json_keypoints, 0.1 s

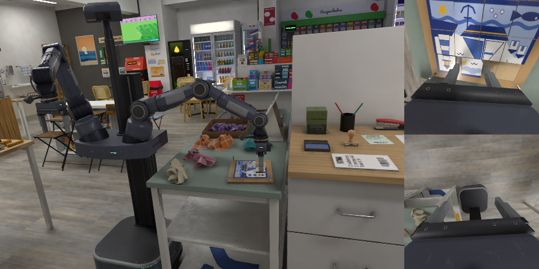R 445 4 306, 0 0 -100, 0 -100 0, 110. L 97 809 31, 14 2 -99, -98 -13 -14, 57. Base. Camera 1336 953 576, -91 -31 -28, -30 95 -8
{"right": {"points": [445.6, 4.7, 425.8, 445.4, 69.4, 305.7, 445.4, -60.6, 305.9]}, "left": {"points": [80.7, 806.8, 150.0, 59.3, 803.6, 25.8, 134.8, 813.7, 36.4]}, "base": [0.0, 0.0, 0.000]}

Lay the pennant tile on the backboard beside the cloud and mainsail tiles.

{"right": {"points": [445.9, 4.7, 425.6, 445.8, 69.5, 305.5, 445.8, -60.5, 305.7]}, "left": {"points": [81.7, 806.6, 150.4, 62.8, 803.5, 25.9, 138.1, 813.7, 38.0]}, "base": [0.2, 0.0, 0.000]}
